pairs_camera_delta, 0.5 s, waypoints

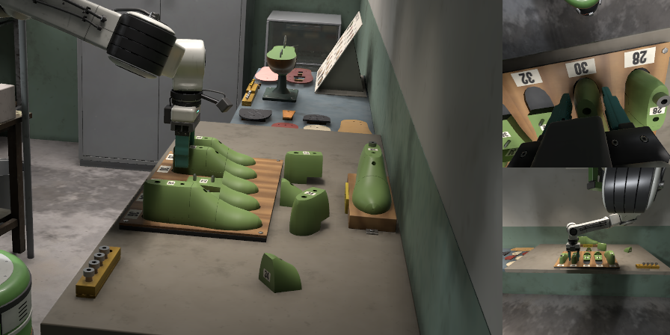R -147 -21 1746, -6 95 31, 10 -30 95, 52. Base. Camera 566, 5 -95 -31

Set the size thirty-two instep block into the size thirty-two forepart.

position x=+25 y=-52 z=-31 grip=+22 | base forward=+0 left=+0 turn_left=+0.0
